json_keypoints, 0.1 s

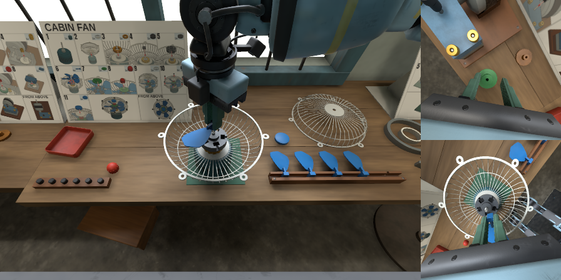R 481 -6 972, 0 -1 -100, -71 -71 1, 13. L 487 686 842, 18 17 -97, 69 -72 0, 44. Base. Head 0 52. Camera 203 0 1261, 62 0 -79, 0 -100 0
{"right": {"points": [480.8, -4.9, 1092.0, 492.5, 5.6, 971.9, 469.2, -17.6, 972.1]}, "left": {"points": [465.8, 665.9, 958.4, 509.1, 662.8, 842.0, 464.8, 709.2, 842.0]}, "base": [0.0, 0.0, 0.000], "head": [0.000, 0.908]}

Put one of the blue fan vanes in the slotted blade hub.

{"right": {"points": [482.8, 10.9, 1076.0, 490.9, 16.9, 956.0, 474.9, 4.9, 956.0]}, "left": {"points": [465.8, 665.9, 958.6, 509.2, 662.8, 842.2, 464.8, 709.1, 842.2]}, "base": [-0.1, -0.2, 0.000]}
